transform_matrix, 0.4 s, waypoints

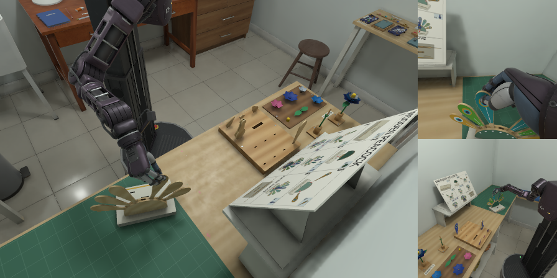R 238 -634 192, 57 -2 -82, 20 -97 16, 0, tips 13 34 103, 20 43 105, 5 45 105, -8 36 47, -18 35 42. Base. Camera 370 -958 791, -2 63 -78, 99 13 8
matrix: 0.799 0.202 0.567 0.238 0.255 -0.967 -0.015 -0.634 0.545 0.157 -0.824 0.192; gripper: 0.000; thumb: 0.013 0.034 0.103; index: 0.020 0.043 0.105; middle: 0.005 0.045 0.105; ring: -0.008 0.036 0.047; little: -0.018 0.035 0.042
base: 0.000 0.000 0.000

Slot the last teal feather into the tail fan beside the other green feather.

matrix: 0.799 0.201 0.567 0.234 0.255 -0.967 -0.015 -0.636 0.545 0.156 -0.824 0.180; thumb: 0.019 0.070 0.079; index: 0.013 0.021 0.091; middle: 0.003 0.026 0.091; ring: -0.009 0.036 0.047; little: -0.018 0.036 0.042
